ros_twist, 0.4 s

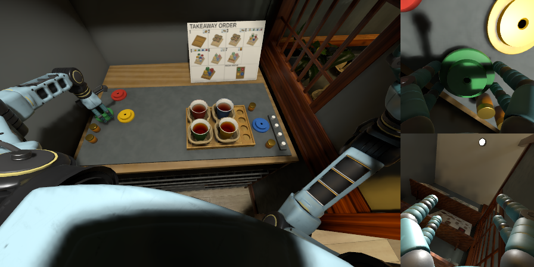R 369 -226 1410, 10 33 94, 4 -94 33, 85, tips 18 -50 131, 19 50 131, -19 50 131, -19 -50 131. L 399 625 895, 0 1 -100, -43 -90 -1, 73, tips 19 44 131, 19 -45 131, -19 -45 131, -19 44 131. Base. Head 17 60. Camera 117 23 1470, 48 15 -87, 29 -96 0

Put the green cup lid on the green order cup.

right_twist: {linear: {x: -0.001, y: -0.001, z: 0.000}, angular: {x: 0.00, y: 0.00, z: 0.00}}
right_gripper: {position: 0.085}
right_thumb: {thumb_x: 0.000, thumb_y: 0.000, thumb_z: 0.000}
right_index: {index_x: 0.000, index_y: 0.000, index_z: 0.000}
right_middle: {middle_x: 0.000, middle_y: 0.000, middle_z: 0.000}
right_ring: {ring_x: 0.000, ring_y: 0.000, ring_z: 0.000}
left_twist: {linear: {x: 0.012, y: -0.264, z: 0.067}, angular: {x: 0.00, y: 0.01, z: 0.02}}
left_gripper: {position: 0.058}
left_thumb: {thumb_x: 0.000, thumb_y: 0.000, thumb_z: 0.000}
left_index: {index_x: 0.000, index_y: 0.000, index_z: 0.000}
left_middle: {middle_x: 0.000, middle_y: 0.000, middle_z: 0.000}
left_ring: {ring_x: 0.000, ring_y: 0.000, ring_z: 0.000}
cmd_vel: {linear: {x: 0.000, y: 0.000}, angular: {z: 0.000}}
head: {pan: 0.00, tilt: 0.00}
